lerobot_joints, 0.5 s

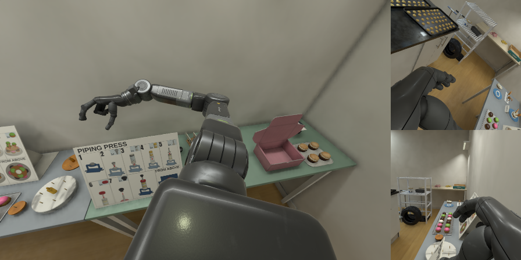R joints 11 74 -4 97 134 -41 -23, 477 -350 355, 24 73 -64, 86 14 49, 71, tips 15 4 124, 23 90 125, 6 90 125, -10 40 66, -21 39 59. L joints -7 134 23 123 -111 55 -8, 494 300 544, 83 -36 -43, -29 -93 23, 96, tips 15 12 123, 21 -106 124, 4 -106 125, -13 -107 122, -28 -104 102. Torso joints 386. Base. Head -75 44. Camera 11 -80 682, 18 -69 -70, -97 -26 0
{"right_j1.pos": 11.0, "right_j2.pos": 73.7, "right_j3.pos": -4.0, "right_j4.pos": 96.7, "right_j5.pos": 134.0, "right_j6.pos": -41.4, "right_j7.pos": -22.9, "right_grip.pos": 74, "right_thumb_x.pos": 15.0, "right_thumb_y.pos": 3.8, "right_thumb_z.pos": 124.2, "right_index_x.pos": 23.3, "right_index_y.pos": 90.4, "right_index_z.pos": 125.2, "right_middle_x.pos": 6.2, "right_middle_y.pos": 90.1, "right_middle_z.pos": 125.0, "right_ring_x.pos": -9.7, "right_ring_y.pos": 40.4, "right_ring_z.pos": 65.8, "right_little_x.pos": -21.0, "right_little_y.pos": 38.7, "right_little_z.pos": 59.3, "left_j1.pos": -6.9, "left_j2.pos": 134.3, "left_j3.pos": 22.9, "left_j4.pos": 123.1, "left_j5.pos": -110.8, "left_j6.pos": 54.9, "left_j7.pos": -7.7, "left_grip.pos": 100, "left_thumb_x.pos": 15.0, "left_thumb_y.pos": 12.0, "left_thumb_z.pos": 123.1, "left_index_x.pos": 21.1, "left_index_y.pos": -105.6, "left_index_z.pos": 124.2, "left_middle_x.pos": 3.9, "left_middle_y.pos": -106.2, "left_middle_z.pos": 125.3, "left_ring_x.pos": -12.6, "left_ring_y.pos": -106.9, "left_ring_z.pos": 121.5, "left_little_x.pos": -28.1, "left_little_y.pos": -104.4, "left_little_z.pos": 102.2, "t1.pos": 385.8, "forward.pos": 0.0, "left.pos": 0.0, "turn_left.pos": 0.0, "pan.pos": -75.1, "tilt.pos": 44.1}

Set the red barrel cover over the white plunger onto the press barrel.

{"right_j1.pos": 44.5, "right_j2.pos": 66.6, "right_j3.pos": -27.6, "right_j4.pos": 84.5, "right_j5.pos": 104.5, "right_j6.pos": -56.2, "right_j7.pos": -13.6, "right_grip.pos": 74, "right_thumb_x.pos": 14.9, "right_thumb_y.pos": 3.5, "right_thumb_z.pos": 124.3, "right_index_x.pos": 23.3, "right_index_y.pos": 90.2, "right_index_z.pos": 125.2, "right_middle_x.pos": 6.2, "right_middle_y.pos": 89.9, "right_middle_z.pos": 125.0, "right_ring_x.pos": -9.7, "right_ring_y.pos": 40.4, "right_ring_z.pos": 65.4, "right_little_x.pos": -20.7, "right_little_y.pos": 38.6, "right_little_z.pos": 59.2, "left_j1.pos": -6.9, "left_j2.pos": 134.2, "left_j3.pos": 22.8, "left_j4.pos": 123.2, "left_j5.pos": -111.0, "left_j6.pos": 54.9, "left_j7.pos": -7.6, "left_grip.pos": 100, "left_thumb_x.pos": 15.0, "left_thumb_y.pos": 11.9, "left_thumb_z.pos": 123.1, "left_index_x.pos": 21.1, "left_index_y.pos": -105.6, "left_index_z.pos": 124.2, "left_middle_x.pos": 3.9, "left_middle_y.pos": -106.2, "left_middle_z.pos": 125.3, "left_ring_x.pos": -12.6, "left_ring_y.pos": -106.9, "left_ring_z.pos": 121.5, "left_little_x.pos": -28.1, "left_little_y.pos": -104.4, "left_little_z.pos": 102.2, "t1.pos": 386.1, "forward.pos": -0.2, "left.pos": -0.1, "turn_left.pos": 0.0, "pan.pos": -75.0, "tilt.pos": 44.0}
